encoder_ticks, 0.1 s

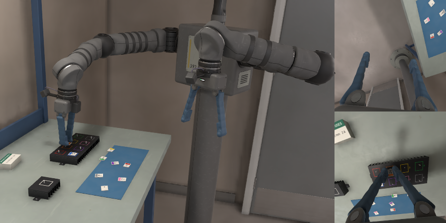R joints 88 17 -99 54 -120 98 -113, 691 -168 902, 3 -6 -100, -87 -49 0, 14. L joints 95 53 -82 99 139 -126 86, 529 296 1058, 0 0 -100, -11 -99 0, 124. Camera 1305 779 1404, -74 -59 -32, -64 77 6
3048,2246,927,2658,681,3168,765,14,3127,2649,1114,3179,3634,613,3023,124

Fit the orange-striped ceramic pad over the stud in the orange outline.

3047,2246,927,2654,681,3167,763,10,3127,2649,1114,3179,3634,613,3023,124
